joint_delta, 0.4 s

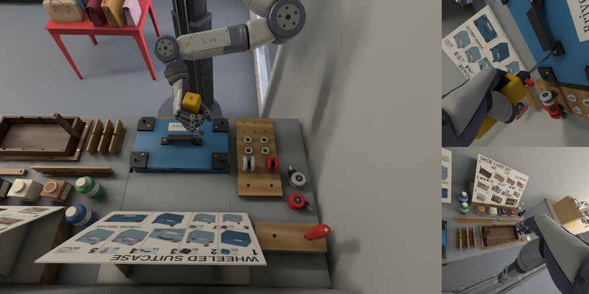R joints 114 10 -87 110 -102 95 -81, 446 68 465, 0 0 -100, 100 0 0, 96, tips 15 -12 123, 21 106 124, 4 106 125, -13 107 122, -28 104 102. L joints -13 63 -20 129 -5 -99 9, 342 489 176, -21 89 -41, -91 -4 40, 12, tips 16 -32 122, 26 -78 126, 5 -39 103, -9 -30 90, -20 -35 101. Torso joints 821. Base. Camera 618 762 723, -38 -30 -87, -63 78 1

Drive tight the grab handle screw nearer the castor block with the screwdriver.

R499498499495499499497500 L500490491484491514504489t502465487i498514499m500507492r501507489l502499500 B500500500
